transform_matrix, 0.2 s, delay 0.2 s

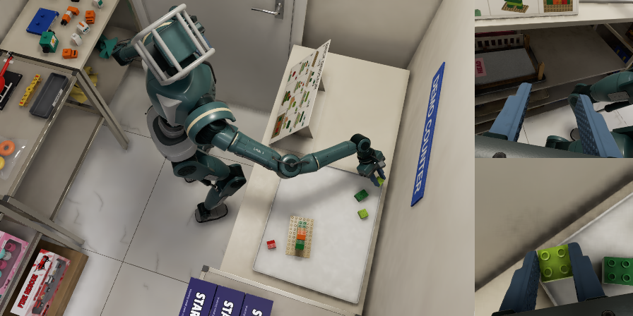R 584 -618 77, 22 -62 -75, -94 -35 1, 30. L 220 249 144, 23 -85 -47, -97 -26 0, 46. Base. Camera -131 -940 1741, 14 37 -92, 89 -45 -5
right matrix: 0.271 -0.936 0.225 0.584 -0.702 -0.352 -0.619 -0.618 0.659 0.010 -0.752 0.077; gripper: 0.030
left matrix: 0.118 -0.965 0.234 0.220 -0.450 -0.262 -0.854 0.249 0.885 -0.004 -0.465 0.144; gripper: 0.046
base: 0.000 0.000 0.000

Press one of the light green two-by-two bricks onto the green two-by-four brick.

right matrix: 0.271 -0.936 0.225 0.584 -0.702 -0.352 -0.619 -0.618 0.658 0.010 -0.753 0.077; gripper: 0.000
left matrix: 0.118 -0.965 0.234 0.220 -0.450 -0.262 -0.854 0.249 0.885 -0.004 -0.466 0.144
base: -0.025 -0.029 -0.098
